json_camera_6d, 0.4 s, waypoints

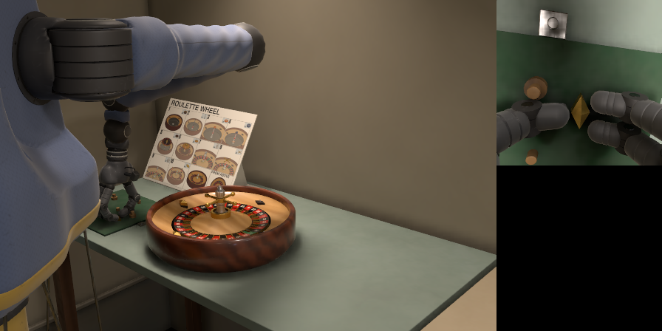R -388 155 1847, -5 97 22, -63 14 -76, 18, tips 0 -21 159, 15 19 160, -15 19 160. Base. Camera 716, -3 -95 -31
{"arm": {"position": [-0.388, 0.155, 1.847], "rotation": [0.772, 0.176, -0.610, -0.634, 0.140, -0.761], "gripper": 0.018, "thumb": [0.000, -0.021, 0.159], "index": [0.015, 0.019, 0.160], "middle": [-0.015, 0.019, 0.160]}, "base": [0.000, 0.000, 0.000]}

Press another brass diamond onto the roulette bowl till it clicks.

{"arm": {"position": [-0.388, 0.155, 1.847], "rotation": [0.772, 0.178, -0.610, -0.633, 0.134, -0.762], "gripper": 0.003, "thumb": [0.000, -0.015, 0.159], "index": [0.015, 0.011, 0.160], "middle": [-0.015, 0.011, 0.160]}, "base": [0.000, 0.000, 0.000]}
